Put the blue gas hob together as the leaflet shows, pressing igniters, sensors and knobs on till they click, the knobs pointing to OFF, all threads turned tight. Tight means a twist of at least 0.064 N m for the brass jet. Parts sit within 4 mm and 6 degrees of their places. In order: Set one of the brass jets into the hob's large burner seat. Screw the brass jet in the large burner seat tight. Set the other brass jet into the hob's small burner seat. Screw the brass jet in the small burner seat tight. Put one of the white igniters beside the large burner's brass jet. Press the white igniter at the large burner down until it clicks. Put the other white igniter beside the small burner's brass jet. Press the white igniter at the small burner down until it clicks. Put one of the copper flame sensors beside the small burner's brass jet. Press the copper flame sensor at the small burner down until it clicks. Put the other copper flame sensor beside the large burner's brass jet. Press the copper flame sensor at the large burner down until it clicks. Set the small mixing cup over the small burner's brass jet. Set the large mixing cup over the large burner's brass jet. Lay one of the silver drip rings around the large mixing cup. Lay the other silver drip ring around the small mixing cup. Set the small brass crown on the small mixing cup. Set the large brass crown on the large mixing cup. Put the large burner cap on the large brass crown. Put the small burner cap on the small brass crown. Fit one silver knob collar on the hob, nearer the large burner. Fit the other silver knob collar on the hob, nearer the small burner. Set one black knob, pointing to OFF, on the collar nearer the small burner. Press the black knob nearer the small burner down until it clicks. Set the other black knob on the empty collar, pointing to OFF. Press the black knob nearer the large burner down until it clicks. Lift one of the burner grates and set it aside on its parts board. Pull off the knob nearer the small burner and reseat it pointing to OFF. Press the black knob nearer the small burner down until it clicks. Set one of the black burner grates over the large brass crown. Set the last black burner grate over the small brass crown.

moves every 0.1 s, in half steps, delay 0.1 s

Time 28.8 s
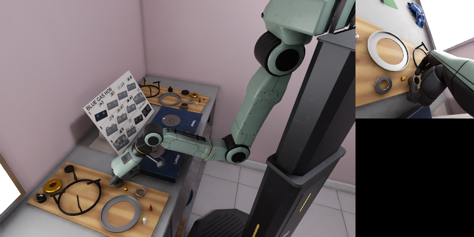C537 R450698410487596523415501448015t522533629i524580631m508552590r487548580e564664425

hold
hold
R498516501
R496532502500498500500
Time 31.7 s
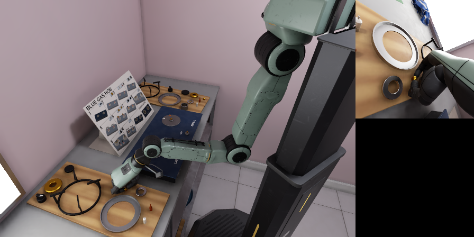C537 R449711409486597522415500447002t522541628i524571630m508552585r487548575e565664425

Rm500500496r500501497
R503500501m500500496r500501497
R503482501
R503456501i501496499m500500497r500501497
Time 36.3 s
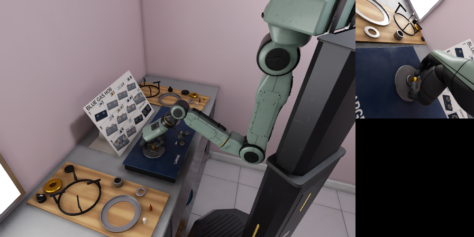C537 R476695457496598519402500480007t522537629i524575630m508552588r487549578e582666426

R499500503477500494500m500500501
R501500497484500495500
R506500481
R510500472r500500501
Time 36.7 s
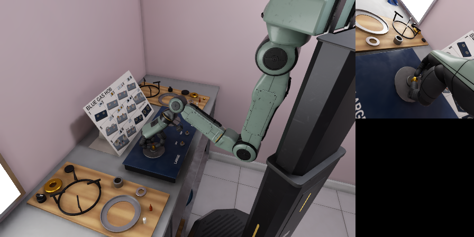C537 R476696457500600501402500480007t522537629i524575630m508552589r487549579e577665429

R517500498500500500500
R518500533
R493500547
R471502543
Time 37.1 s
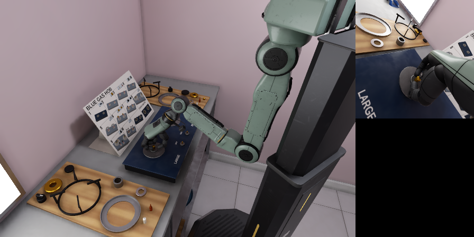C537 R478695458499600500402500480009t522537629i523579632m508552589r487549580e577665429

R466502505
R476500463
R506498447
R532498453
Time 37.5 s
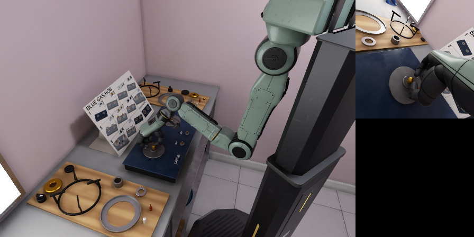C537 R473696457500600500402500480010t516535630i524575630m508552589r487549580e575665430

R533500489t507504498
R522500533
R493502551
R469502548t499500500
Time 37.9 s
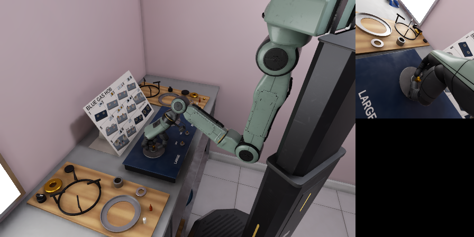C537 R478695457499600500402499479009t523538629i523579631m508552589r487549580e577665429

R466500505t499500500
R477500462500500500500
R507500446
R532500453
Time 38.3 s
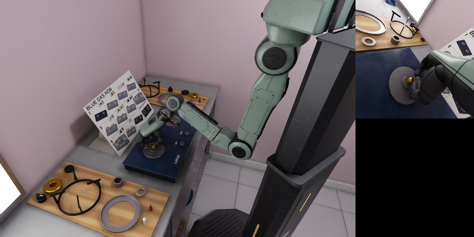C537 R473696457500600500402500480010t516535630i524575630m508552589r487549580e575665430

R535500488t508504498
R522500533t503502499
R493502551t501500500
R469502548
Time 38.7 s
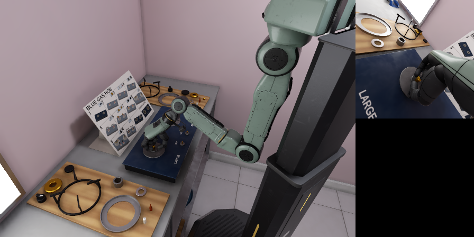C537 R479695456499600500402499479008t523538628i524578631m508552589r487549580e579665428

R467500506t499500500
R477500462
R505500445
R532498453
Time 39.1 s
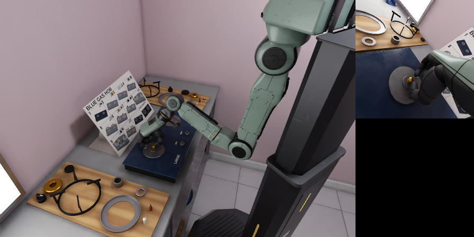C537 R473696457500600500402500480010t516535629i524575630m508552589r487549580e575665430

R535500488t508504498
R522502532t503502499
R493502551t501500500
R471502547
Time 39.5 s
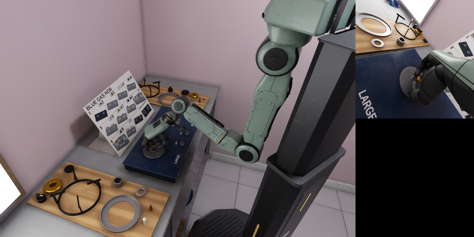C537 R479696456499600500402499479008t523538628i524577631m508552589r487549580e579665428

R467500506t499500500
R476498463
R506498447
R532500453
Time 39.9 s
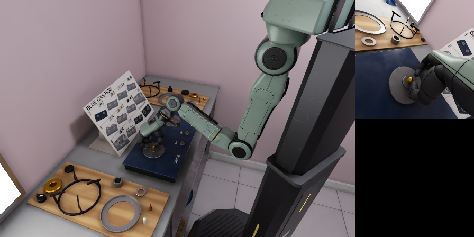C537 R473696457500600500402500480010t516535629i524575630m508552589r487549580e575665430

R535502488t508504498
R522500532t503502499
R493500551t501500500
R469502548
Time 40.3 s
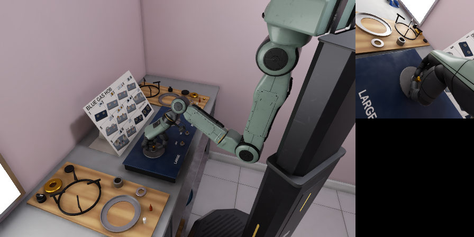C537 R478696457499600500402499479008t523538628i523578631m508552589r487549580e577665429

R467502506t499500500
R477500462
R507498446
R532498453
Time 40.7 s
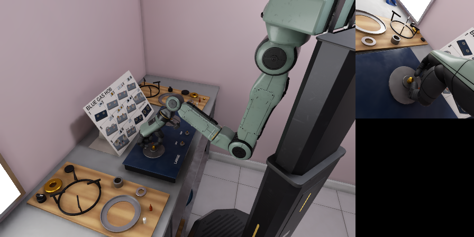C537 R473696457500600500402500480010t516535629i524575630m508552589r487549580e575665430

R535500488t508504499
R522502532
R493502551t501500500
R472502554t499500500
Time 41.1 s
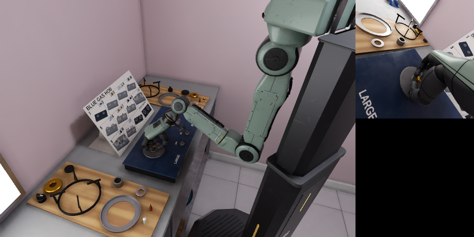C537 R478696457499600500402499479008t523538629i523578631m508552589r487549580e577665429

R478502530
hold
R499498498
hold
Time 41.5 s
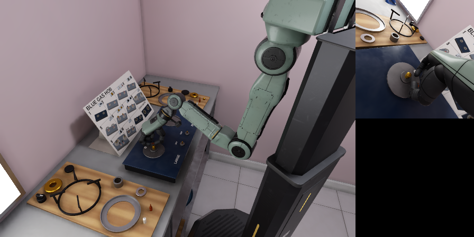C537 R475696463500600500402500479007t522538629i524575630m508552589r487549580e573665431

R498500496
R491500475
R487500455
R505500454
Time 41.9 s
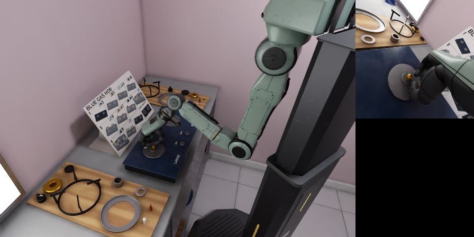C537 R474696460500600500402500480007t522538629i524575630m508552589r487549580e573665431

R527500465
R530500493t507504498
R522500524t503502499
R498502538t501500500
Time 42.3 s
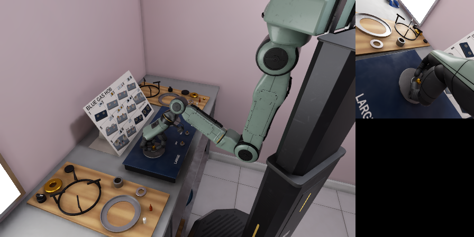C537 R478696455500600500402500479007t523538629i524576630m508552589r487549580e579665428

R474502537t499500500
R468502504
R477500469
R503498460
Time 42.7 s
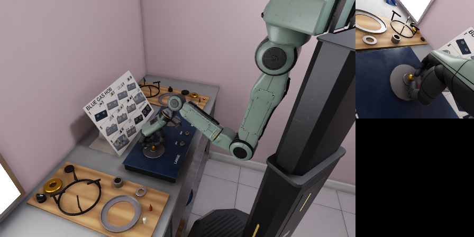C537 R473696459500600500402500479008t521536629i524575630m508552589r487549580e574665430

R527498465
R530500493t506504498
R521500527
R496502539t500501500
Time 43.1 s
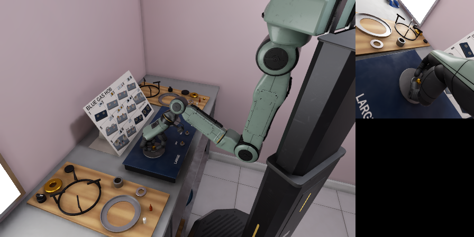C537 R478696455500600500402500479007t523537628i524576631m508552589r487549580e579665428

R475502534t499500500
R470500503
R477500469
R503500460
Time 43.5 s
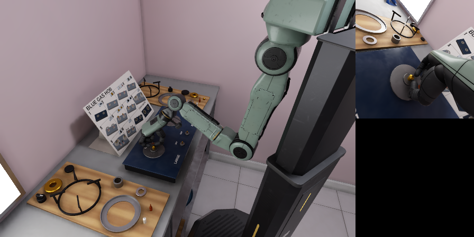C537 R473696459500600500402500479008t521537629i524575630m508552589r487549580e574665430

R527500465
R530500493t506504499
R520500525
R498502538t501500500
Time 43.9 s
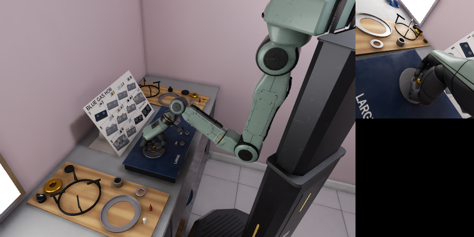C537 R478696455500600500402500479007t522537629i524575630m508552589r487549580e579665428

R475502534
R470500503t499499500
R478500471
R503500460
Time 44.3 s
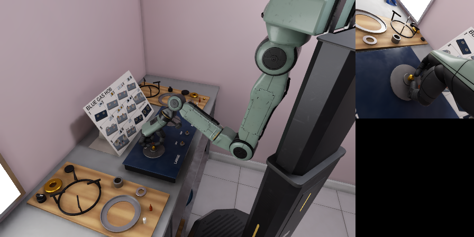C537 R473696459500600500402500479009t521536629i524575630m508552589r487549580e574665430

R525500466t503503499
R528502494t505504498
R521500527t502502499
R498500538
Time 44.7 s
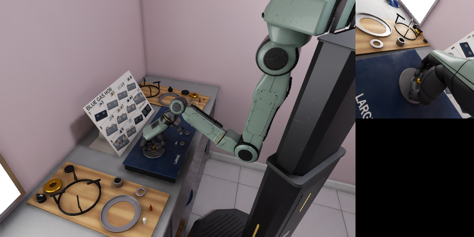C537 R477696455500600500402500479007t522537628i524575630m508552589r487549580e579665428

R474500532
R469502501
R477500469
R503498460
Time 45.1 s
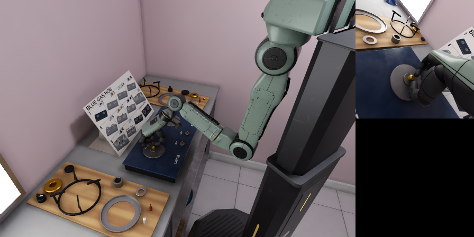C537 R473697459500600500402500479008t521536628i524575630m508552589r487549580e574665430

R527500465
R530502493
R520500525
R498500538
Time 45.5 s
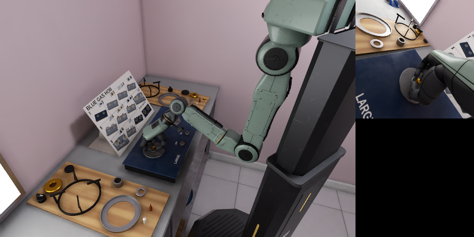C537 R478696455500600500402500479007t522537628i524575630m508552589r487549580e579665428

R475500534
R470502503
R477500469
R502498461
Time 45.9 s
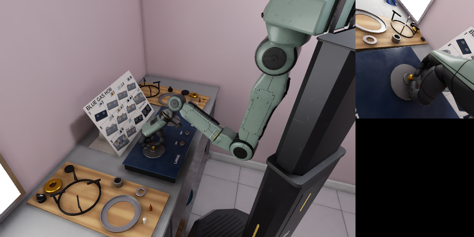C537 R474697459500600500402500479008t521536629i524575630m508552589r487549580e574665430

R525498466
R529500491
R522502524
R498502538
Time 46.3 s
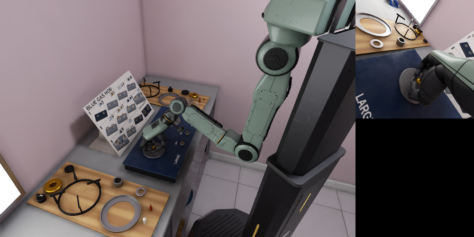C537 R478696455500600500402500479007t522537628i524575630m508552589r487549580e579665428

R473500535
R470502503
R477500469
R502498461
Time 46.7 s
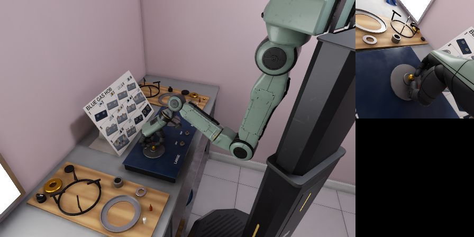C537 R473697459500600500402500479008t521536629i524575630m508552589r487549580e574665430

R525498466
R530500493
R522502524
R498502538
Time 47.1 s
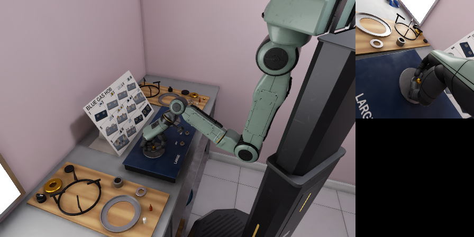C537 R478696455500600500402500479007t523538628i524575630m508552589r487549580e579665428

R474500537
R480500522
hold
hold
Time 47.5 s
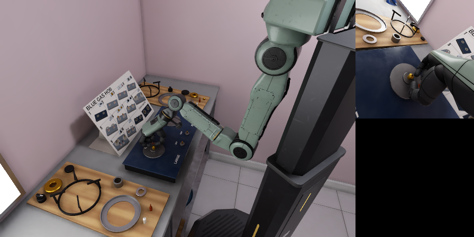C537 R475697461500600500402500479007t523538628i524575630m508552589r487549580e574665431

hold
R488500482
R481502465
R502500461
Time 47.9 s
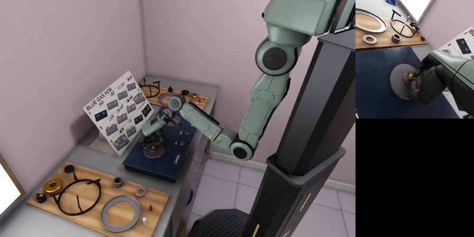C537 R474697460500600500402500480007t523538628i524575630m508552589r487549580e574665431

R527500465t503502500
R529502491t505504499
R521502523
R498502538t500501500
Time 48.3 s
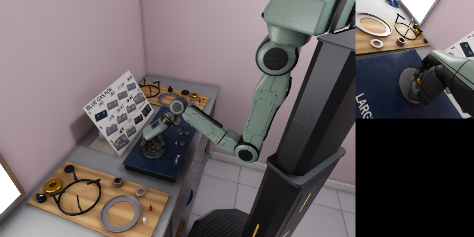C537 R478697455500600500402500479007t523538629i524575630m508552589r487549580e579665428

R473500535i500499500
R469500505t499499500
R478500471
R503500460
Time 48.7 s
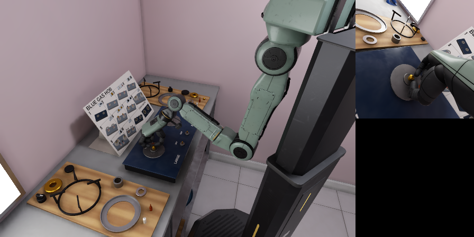C537 R473697459500600500402500479008t521537629i524576631m508552589r487549580e574665430

R527500465
R530500493t506504498
R520500525
R496502539t500501500
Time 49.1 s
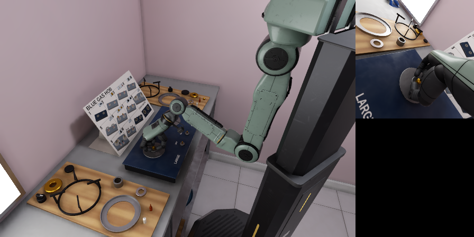C537 R478697456500600500402500479007t523537628i524576631m508552589r487549580e579665428

R475502534
R470500503i500497499
R477500469i500499500
R503500460
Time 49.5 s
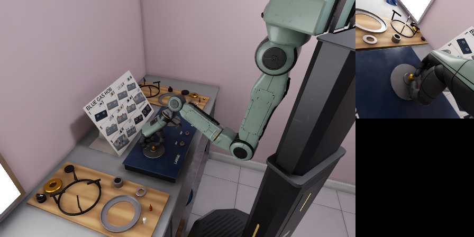C537 R474697460500600499402500479007t522538629i524576631m508552589r487549580e574665430

R527500465t504503499
R530500493t506504498
R521500527
R496502539t501500500
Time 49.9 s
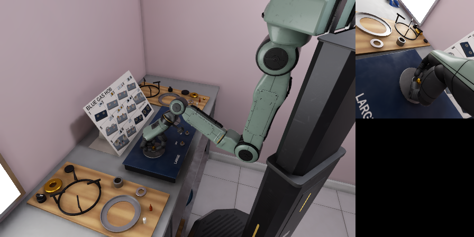C537 R478697455500600500402500479007t522537629i524575631m508552589r487549580e579665428

R474502532t499500500
R470500503
R478500471
R503500460
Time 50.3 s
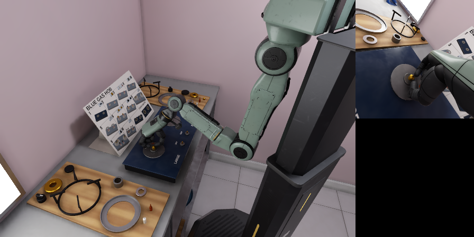C537 R473697459500600500402500479008t521537629i524575631m508552589r487549580e574665430

R527500465t504502500
R530500493t506504499
R520500525t503502499
R496502539t500501500
